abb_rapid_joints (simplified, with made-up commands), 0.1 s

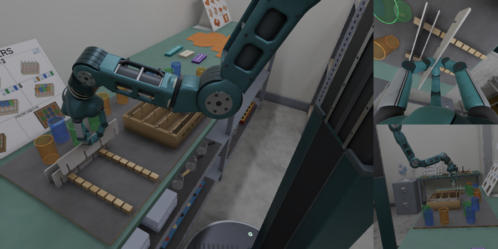R joints 4 15 89 -17 -67 -153, 525 -65 122, 1 0 -100, -87 50 -1, 1, tips 0 -11 152, 6 3 152, -7 4 151. Torso joints 812. Base. Camera 259 427 569, 1 -79 -61, -100 -5 5
MoveAbsJ [4.4,14.7,89.0,-17.5,-67.0,-153.1], v10, fine, tool0;
g_MoveTo 0.5;
Set_thumb [0.0,-10.8,152.1];
Set_index [5.9,3.4,151.5];
Set_middle [-7.1,4.1,150.8];
Set_torso [812.0];
Set_base [0.0,0.0,0.0];

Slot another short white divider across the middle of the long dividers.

MoveAbsJ [7.6,13.0,94.4,-22.7,-73.5,-146.2], v300, fine, tool0;
g_MoveTo 0.0;
Set_thumb [0.0,2.2,145.6];
Set_index [-7.4,-4.7,142.7];
Set_middle [5.6,-3.0,142.5];
